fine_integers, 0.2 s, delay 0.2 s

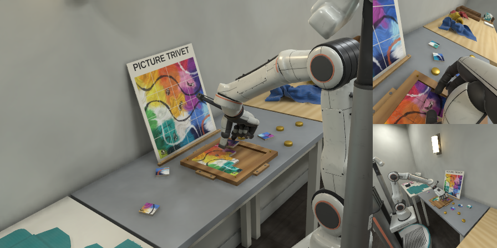R 602 -133 861, 26 7 -96, 27 -96 0, 25, tips 24 34 155, 24 96 157, 9 64 90, -14 61 80, -31 60 73. Base. Camera -380 777 1528, 74 -54 -40, -62 -78 -8
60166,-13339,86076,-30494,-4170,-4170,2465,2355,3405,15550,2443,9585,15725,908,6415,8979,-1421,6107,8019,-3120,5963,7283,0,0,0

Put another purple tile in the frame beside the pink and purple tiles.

60558,-15909,84401,-30925,-2601,-4170,964,2458,5100,14941,2698,7890,15018,908,6417,8969,-1437,6130,7984,-3069,5963,7281,3,-8,1
